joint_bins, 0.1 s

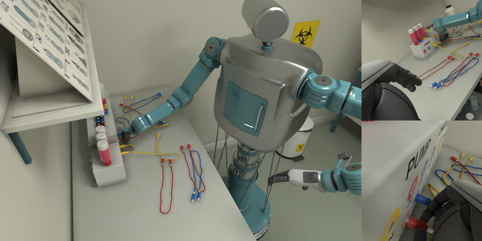R joints 26 19 -14 76 -19 -94 130, 503 -435 33, 41 -15 -90, -44 -89 -5, 1, tips 16 36 105, 18 58 108, 6 45 63. L joints 85 103 -95 122 133 -53 -48, 291 328 250, -18 -34 -92, -64 75 -15, 96, tips 15 12 123, 21 -106 124, 4 -106 125. Torso joints 373. Base. Camera 920 491 978, -51 -58 -64, -75 66 0

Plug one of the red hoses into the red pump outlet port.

131 127 128 124 128 129 128 1 128 128 128 128 128 128 128 128 128 128 128 128 128 128 128 128 255 128 128 128 128 128 128 128 128 128 128 128 128 128
